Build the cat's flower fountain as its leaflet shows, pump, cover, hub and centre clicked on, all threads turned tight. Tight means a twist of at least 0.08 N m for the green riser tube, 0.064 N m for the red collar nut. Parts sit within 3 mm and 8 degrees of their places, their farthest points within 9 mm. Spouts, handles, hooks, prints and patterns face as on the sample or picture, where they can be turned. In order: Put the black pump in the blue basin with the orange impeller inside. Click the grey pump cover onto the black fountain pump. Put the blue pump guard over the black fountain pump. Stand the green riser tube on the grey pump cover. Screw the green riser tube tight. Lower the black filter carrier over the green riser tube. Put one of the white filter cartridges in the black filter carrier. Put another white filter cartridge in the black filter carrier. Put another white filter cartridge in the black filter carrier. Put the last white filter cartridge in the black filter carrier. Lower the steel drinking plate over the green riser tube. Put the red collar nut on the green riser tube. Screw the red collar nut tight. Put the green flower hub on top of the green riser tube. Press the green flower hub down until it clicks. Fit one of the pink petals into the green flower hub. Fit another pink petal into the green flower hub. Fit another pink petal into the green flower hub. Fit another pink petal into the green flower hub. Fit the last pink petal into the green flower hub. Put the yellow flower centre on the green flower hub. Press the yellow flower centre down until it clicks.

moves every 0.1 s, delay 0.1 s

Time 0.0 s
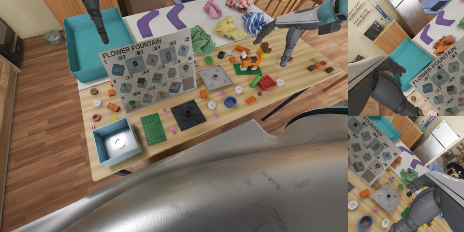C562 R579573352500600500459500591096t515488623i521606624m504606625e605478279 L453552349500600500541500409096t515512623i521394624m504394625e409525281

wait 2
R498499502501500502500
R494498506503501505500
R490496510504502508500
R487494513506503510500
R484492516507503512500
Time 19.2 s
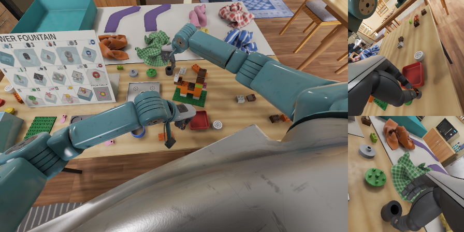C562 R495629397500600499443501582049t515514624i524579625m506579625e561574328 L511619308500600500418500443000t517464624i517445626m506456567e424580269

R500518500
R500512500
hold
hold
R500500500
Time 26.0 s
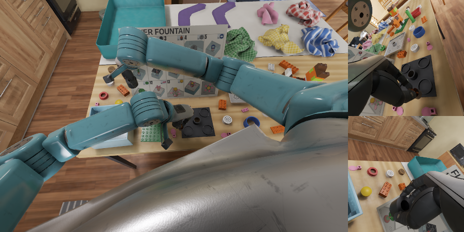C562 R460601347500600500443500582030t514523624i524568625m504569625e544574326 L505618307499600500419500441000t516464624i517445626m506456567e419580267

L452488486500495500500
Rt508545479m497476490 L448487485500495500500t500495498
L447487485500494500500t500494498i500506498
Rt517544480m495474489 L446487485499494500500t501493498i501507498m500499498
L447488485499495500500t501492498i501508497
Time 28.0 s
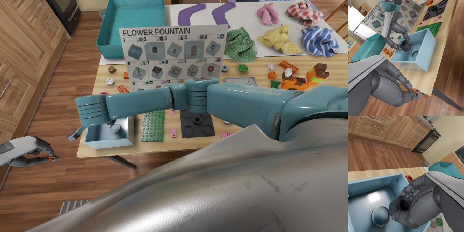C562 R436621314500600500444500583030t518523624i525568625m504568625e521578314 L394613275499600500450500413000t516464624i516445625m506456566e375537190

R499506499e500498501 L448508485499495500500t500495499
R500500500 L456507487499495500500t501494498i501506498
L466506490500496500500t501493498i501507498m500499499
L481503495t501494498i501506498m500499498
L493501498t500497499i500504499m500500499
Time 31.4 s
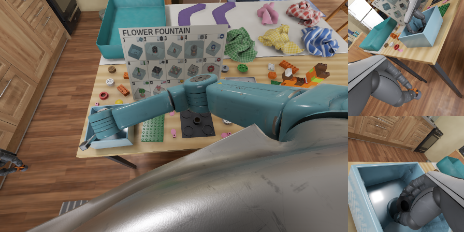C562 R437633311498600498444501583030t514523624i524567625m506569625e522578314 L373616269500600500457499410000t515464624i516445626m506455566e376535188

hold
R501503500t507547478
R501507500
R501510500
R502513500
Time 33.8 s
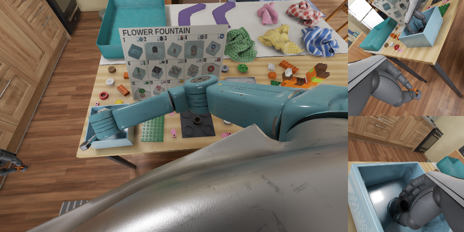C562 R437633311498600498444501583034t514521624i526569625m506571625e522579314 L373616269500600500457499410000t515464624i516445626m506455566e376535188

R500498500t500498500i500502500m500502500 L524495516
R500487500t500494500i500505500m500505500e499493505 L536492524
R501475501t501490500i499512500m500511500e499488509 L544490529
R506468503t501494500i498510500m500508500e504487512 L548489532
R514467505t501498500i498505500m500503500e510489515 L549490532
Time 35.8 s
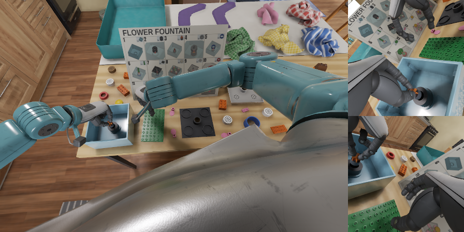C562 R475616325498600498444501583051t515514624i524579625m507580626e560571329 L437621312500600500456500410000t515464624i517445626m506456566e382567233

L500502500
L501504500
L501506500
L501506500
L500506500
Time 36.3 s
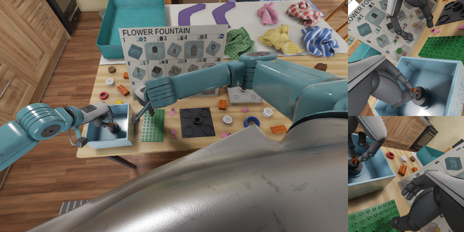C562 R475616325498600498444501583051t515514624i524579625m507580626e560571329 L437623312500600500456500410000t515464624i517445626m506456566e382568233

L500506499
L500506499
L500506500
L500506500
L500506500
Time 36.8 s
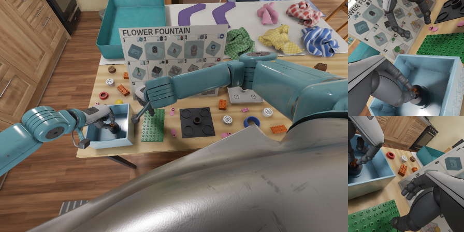C562 R475616325498600498444501583051t515514624i524579625m507580626e560571329 L437626312500600500456500410000t515464624i517445626m506456566e383569232

L500506500
L500506500
hold
hold
hold
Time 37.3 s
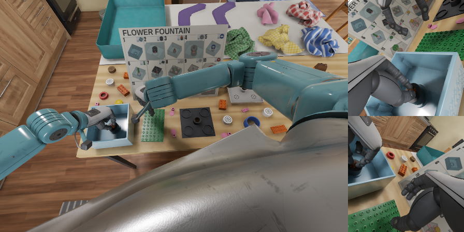C562 R475616325498600498444501583051t515514624i524579625m507580626e560571329 L437628312500600500456500410000t515464624i517445626m506456566e383570232

R509492507t500497500i500503500m500503500 L500500500t501498499i500502499
R519483516 L500501500t499500500i500501500
R528476523 Lt500501500i500499500
R534472527e538474505 L500499500t500502500i500498500
R536469529e541470503 L500488500t500502500i500497500
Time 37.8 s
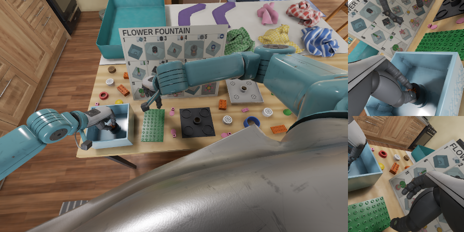C562 R486607333498600498444501583056t515511624i524582625m507582626e572564331 L437628311500600500456500410000t515466624i517444626m506456566e383570232

R537468530e541472498 L499476500t500503500i500497500
R537469530501501499500e540472495 L493471495t500505500i499492500m500500502
R537469530 L484473489m500499504
R536468529 L472479482
R537468529 L463487477i499498500m500499503
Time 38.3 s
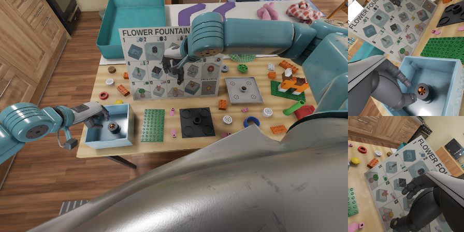C562 R505591349499600499444500583056t515511624i524582625m507583626e593549328 L431616307500600500456500410010t515471624i516436626m507456570e378562227

R537469530 L459492474m500500502
R537469530 L458496472m500500502
R537469530 L456500471m500500502
R537469530 L455502471
R536471530 L455502471
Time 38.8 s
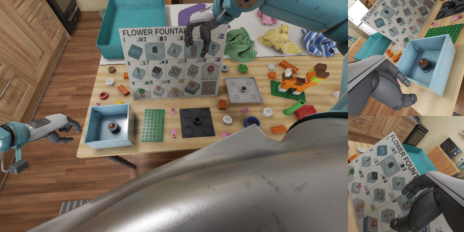C562 R525574365499600499444500583056t515511624i524582625m507583626e607540320 L408614293500600501456501410011t515471624i515436626m507456573e373549205

R536476530501500499500 L456503471m500501501
R539485531 L456503472
R541493533 L456503472m500501501
R543498535 L456503472
R544500535 L458503472
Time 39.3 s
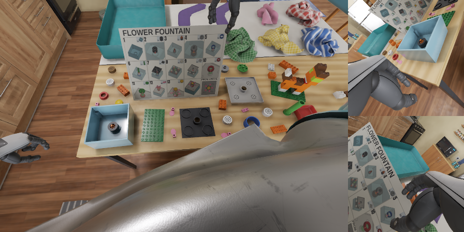C562 R546567382499600499444500583056t515511624i524582625m507583626e612537315 L385616278500600500457501410010t515471624i515436626m507457574e375539192

R544503535 L464502476
R542507533 L473502482
R534515527501500499500e499501501 L485502490
R525525521e499502501
R518538515
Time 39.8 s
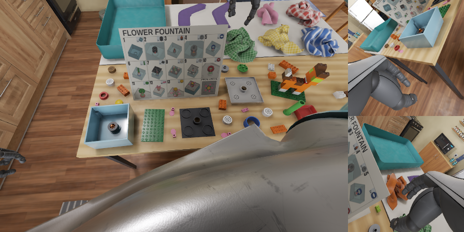C562 R565573397500600500444500583056t515511624i524582625m507583626e612537315 L373616270500600500456501410010t515471624i515436626m507457574e376535188

R513549511
R510555508
R508555507
R507556506
R506556505
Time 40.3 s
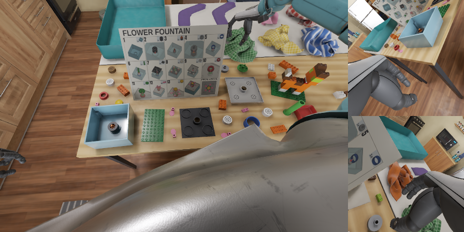C562 R571601402500600500444500583056t515511624i524582625m507583626e610545316 L373617270500600500456500410010t515471624i515436626m507457574e376536188

R505556504
R504554502e488519506
R502547501e488517505
R501536501e489515505
R500520500
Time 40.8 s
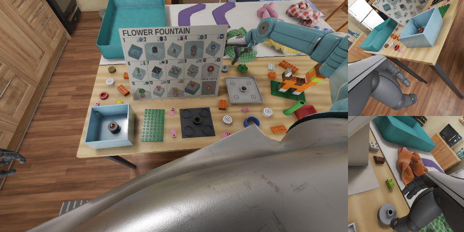C562 R572626403500600500444500583056t515511624i524582625m507583626e604554319 L373617270500600500456500410010t515471624i515436626m507457574e376536188

R500507500
L499499500
hold
hold
hold
hold
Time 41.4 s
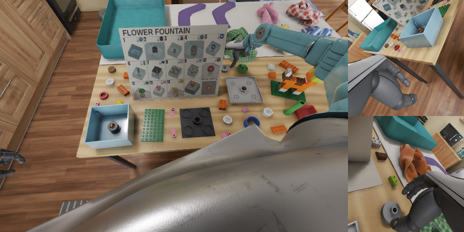C562 R572628403500600500444500583056t515511624i524582625m507583626e603555319 L373616270500600500456500410010t515471624i515436626m507457574e376535188

R499499500
hold
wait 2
R500509500
R500519499
R500524499
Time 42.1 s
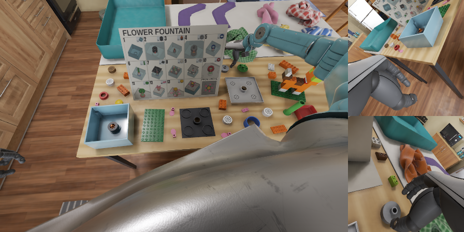C562 R572630403500600500444500583056t515511624i524582625m507583626e602557320 L373616270500600500456500410010t515471624i515436626m507457574e376535188

R501522500
R500514500
hold
hold
hold
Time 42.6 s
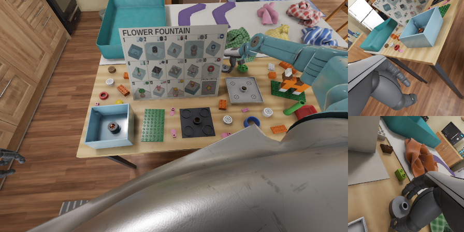C562 R572638403500600500444500583056t515511624i524582625m507583626e599561320 L373616270500600500456500410010t515471624i515436626m507457574e376535188

Rt500506500i500495500m500495500
R500501500
Ri500495500m500495500
R500501500t500504500i500495500m500495500
Rt500504500i500495500m500494500
Rt500504500i500495500m500494500
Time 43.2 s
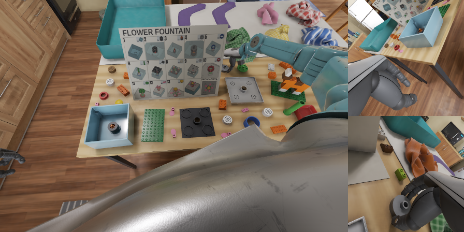C562 R572638403500600500444500583044t515517624i524576625m507576626e599561320 L373616270500600500456500410010t515471624i515436626m507457574e376535188

Rt500501500i499499500m500499500
R500498500t501515498i499494499m500494498
R500487500t503530492i498487497m499487495
R500472500t504539487i498481495m499482493
R500457500
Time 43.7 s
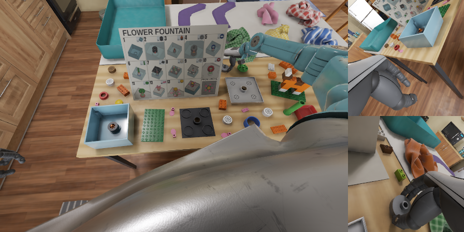C562 R572634403500600500444500583040t515519624i524574625m506574625e602558319 L373616270500600500456500410010t515471624i515436626m507457574e376535188

R500449500t503538487i498479495m499480493
R499444500
R498443499i498479494
R497444498
R496444497
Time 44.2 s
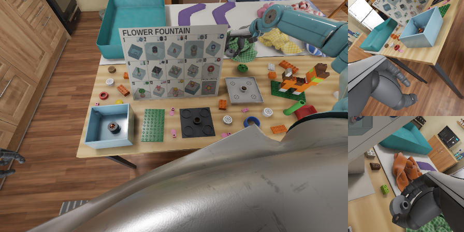C562 R572607403500600500444500583039t515519624i524573625m505573625e609546316 L373616270500600500456500410010t515471624i515436626m507457574e376535188

R496444497e505482499
R496444498e503482499
R496445498
R495448497
R488458492
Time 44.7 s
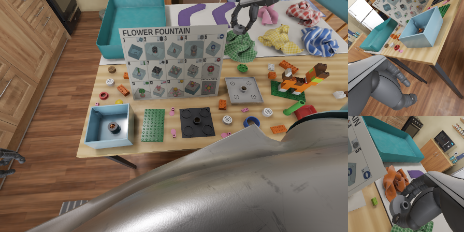C562 R570577401500600500444500583039t515519624i523573625m505573625e611538317 L373616270500600500456500410010t515471624i515436626m507457574e376536188

R479470486
R469483479
R460491473
R455497470
R453500469
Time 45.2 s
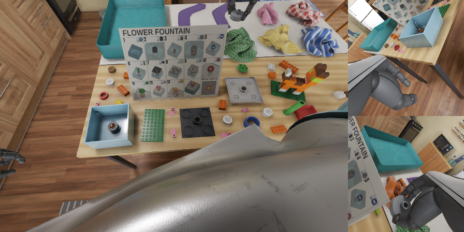C562 R555566391500600500444500583039t515519624i523573625m505573625e611536317 L373616270500600500456500410010t515471624i515436626m507457574e376536188

R453501469
R453502469t502539486e491500509
R454505469
R454509469
R456516470
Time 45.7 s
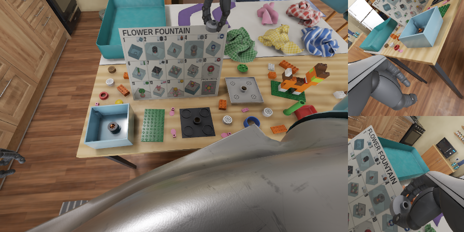C562 R530567375500600500444500583039t514519624i524573625m505573625e605537322 L373616270500600500456500410010t515471624i515436626m507457574e376535188

R457520471
R457523472
R457523472
R457523471e469513516
R458523471e465512515
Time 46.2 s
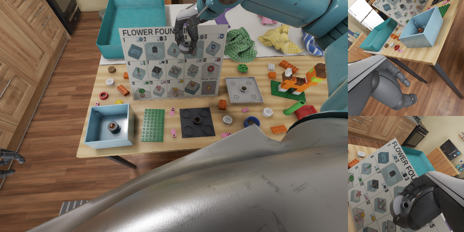C562 R507578359500600500444500583039t513519624i524573625m505573625e591544330 L373616270500600500456500410010t515471624i515436626m507457574e376535188

R458523471
R457524472
R457523472
R458523471
R458523471e453516503
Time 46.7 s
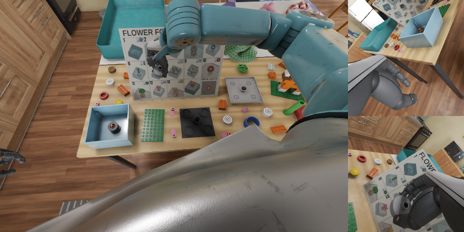C562 R485591344500600500444500583039t513519624i524573625m505573625e568553336 L373617270500600500456500410010t515471624i515436626m507457574e376536188

R458523471e453514500
R457523472t505539486i498480495m500481493
R457523472
R457523471
R458523471
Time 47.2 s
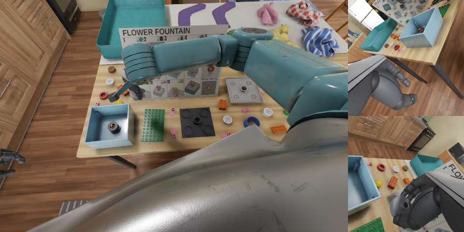C562 R462603329500600500444500583039t513519624i524573625m506573625e542562332 L373616270500600500456500410010t515471624i515436626m507457574e376535188

R458523471e456512481
R458523472e457510479
R461524474e461510477
R467525477
R479527486
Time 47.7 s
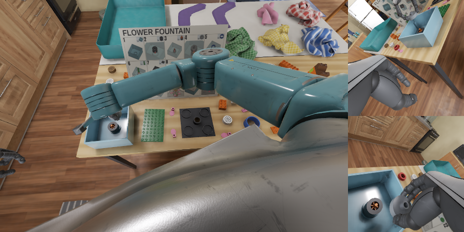C562 R441615315500600500444500583039t513519624i524573625m506573625e521568321 L373616270500600500456500410010t515471624i515436626m507457574e376535188

R491527494
R498518499
hold
hold
hold
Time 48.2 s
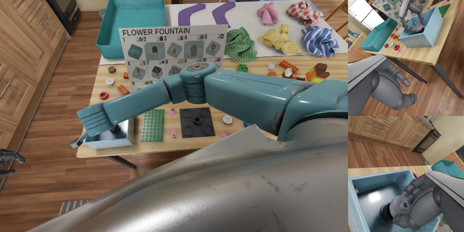C562 R436624312500600500444500583039t514519624i524573625m506573625e519571318 L373616270500600500456500410010t515471624i515436626m507457574e376535188

R500501500
R500503500
R500505500499500501500
R499505500t506539486
R500505500499500500500
R500505500498500499500
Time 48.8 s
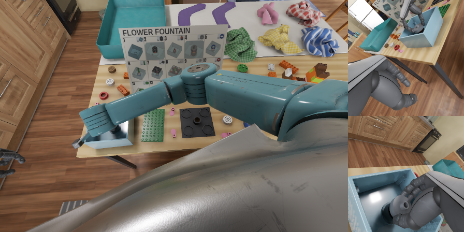C562 R436626312499600499444500583039t514519624i524573625m506573625e520572317 L373616270500600500456500410010t515471624i515436626m507457574e376535188

R499505500497500499500
R498505502495500497500
R498505503494500496500
R500503501496500497500
R502502499
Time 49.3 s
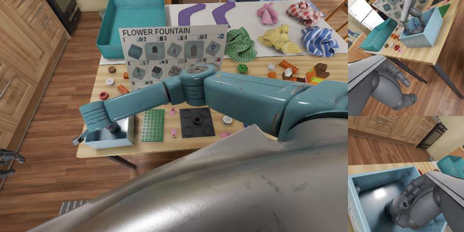C562 R436628312504600492444509583039t515519624i524573626m506573625e519572316 L373616270500600500456500410010t515471624i515436626m507457574e376535188

R502502498502500501500
R501502498504500503500
R500502499504500503500e502500501
R500503499503500503500
R500504500503500502500
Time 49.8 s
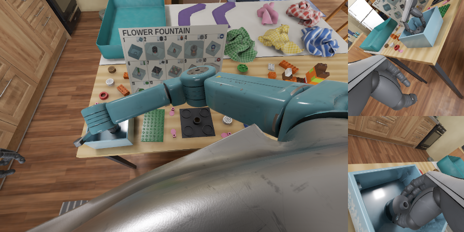C562 R436629312501600496444504583039t515519624i524573626m506573625e520573317 L373616270500600500456500410010t515471624i515436626m507457574e376535188

R500505500502500501500
hold
R500500500499500499500
Rt503539486m500482494
hold
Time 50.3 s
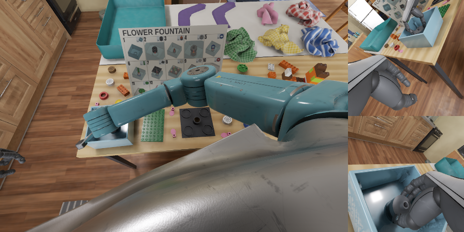C562 R436629312500600497444502583039t515519624i524573626m506573625e520573317 L373616270500600500456500410010t515471624i515436626m507457574e376536188

hold
hold
hold
R500503500
R500506500
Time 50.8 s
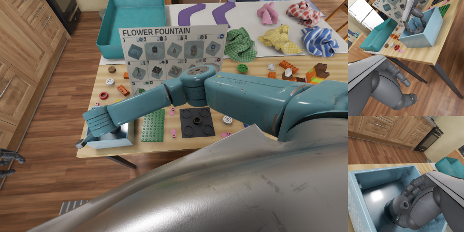C562 R436630312500600498444502583039t514519624i524573626m507573625e520573316 L373616270500600500456500410010t515471624i515436626m507457574e376535188

R500508500
R501510500499500499500
hold
hold
R500505500t505539486m499481493
R500501500
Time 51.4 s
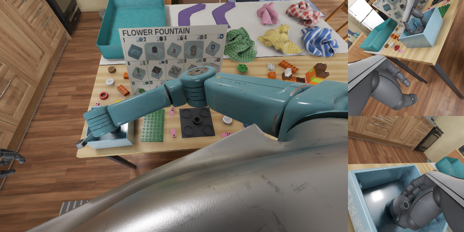C562 R436630312500600497444502583039t514519624i524573625m507573625e519574316 L373616270500600500456500410010t515471624i515436626m507457574e376536188

R500500500
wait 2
Rt502521495i499490498m500490497
R500500500t499500500i500499500m500499500
Rt500499500i500501500m500501500
Rt500499500i500502500m500502500
Rt500499500i500502500m500502500
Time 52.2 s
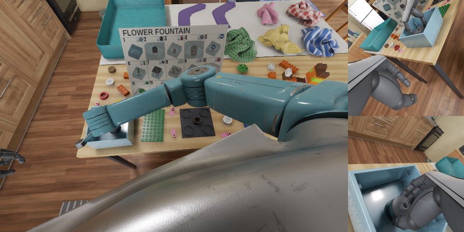C562 R436630312500600497444503583044t514516625i524575626m507575625e520573316 L373616270500600500456500410010t515471624i515436626m507457574e376535188

R500498500t500498500i500503500m500502500
R500488500t501492500i500508500m500508500
R501477500t501493500i500508500m500509500
R507471503500499500500t501496500i500505500m500505500
R515472506500498500500e513487517
R526477511500497500500t500501500
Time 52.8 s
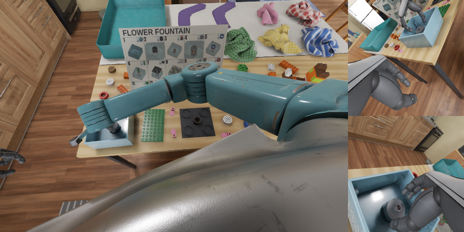C562 R438620312500600497444503582058t515510625i524583626m507583625e522569321 L373616270500600500456500410010t515471624i515436626m507457574e376535188

R534484514500496500500
R541490517500496500500
R544494518500495499500e547493519
R546499519500495499500e551492516
R547502519500495500500e554493512
